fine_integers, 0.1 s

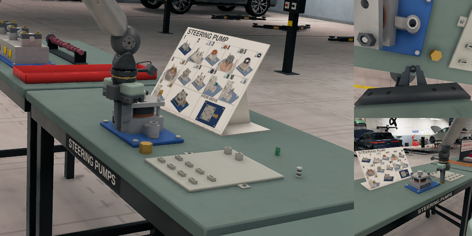R 453 -79 50, 1 0 -100, 26 -97 0, 16. Base. Camera -182 -1392 460, 50 83 -25, 86 -50 7
45338,-7898,4954,31141,4105,102,1558,0,0,0

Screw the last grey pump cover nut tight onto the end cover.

47273,-6911,9154,30834,6139,-87,0,0,13,-1
